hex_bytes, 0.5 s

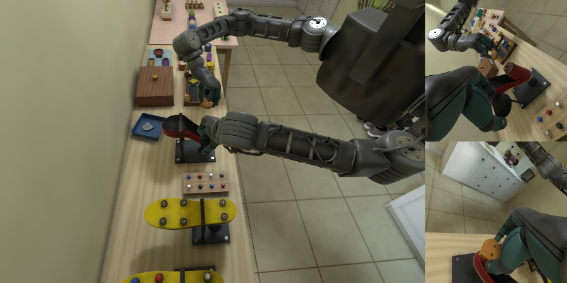R 18 573 623, -6 98 -20, 84 -7 -54, 25, tips 13 17 125, 15 71 126, 6 44 68, -10 42 60. L 6 531 389, -39 92 -3, 8 0 -100, 24, tips 14 -20 124, 15 -72 125, 6 -45 62, -11 -43 55. Base. Camera 804, 5 80 60, 100 -6 0

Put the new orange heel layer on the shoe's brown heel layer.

64591E73E7107263CDE5A800800800800800800800800800800800800800800800800800800E9E800800800800800800800800800800800800800800800
